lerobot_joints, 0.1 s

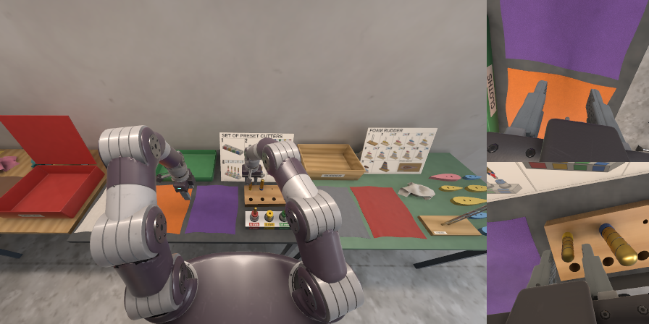R joints -18 50 21 67 0 42 18, 532 -40 107, 1 0 -100, -1 -100 0, 36. L joints 11 23 27 99 1 31 -102, 431 258 168, 0 -1 -100, -100 1 0, 52. Torso joints 783. Base. Head 0 48. Camera 22 1 838, 67 0 -74, 0 -100 0
{"right_j1.pos": -17.5, "right_j2.pos": 49.7, "right_j3.pos": 20.9, "right_j4.pos": 67.2, "right_j5.pos": -0.1, "right_j6.pos": 41.5, "right_j7.pos": 17.9, "right_grip.pos": 38, "left_j1.pos": 10.8, "left_j2.pos": 23.1, "left_j3.pos": 27.3, "left_j4.pos": 98.7, "left_j5.pos": 0.8, "left_j6.pos": 30.9, "left_j7.pos": -102.3, "left_grip.pos": 55, "t1.pos": 783.4, "forward.pos": 0.0, "left.pos": 0.0, "turn_left.pos": 0.0, "pan.pos": -0.1, "tilt.pos": 48.0}

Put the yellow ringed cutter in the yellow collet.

{"right_j1.pos": -17.6, "right_j2.pos": 50.6, "right_j3.pos": 21.0, "right_j4.pos": 66.7, "right_j5.pos": -0.1, "right_j6.pos": 41.2, "right_j7.pos": 17.6, "right_grip.pos": 38, "left_j1.pos": 10.8, "left_j2.pos": 23.1, "left_j3.pos": 27.3, "left_j4.pos": 98.7, "left_j5.pos": 0.8, "left_j6.pos": 30.9, "left_j7.pos": -102.3, "left_grip.pos": 55, "t1.pos": 783.3, "forward.pos": 0.0, "left.pos": 0.0, "turn_left.pos": 0.0, "pan.pos": 0.0, "tilt.pos": 48.0}
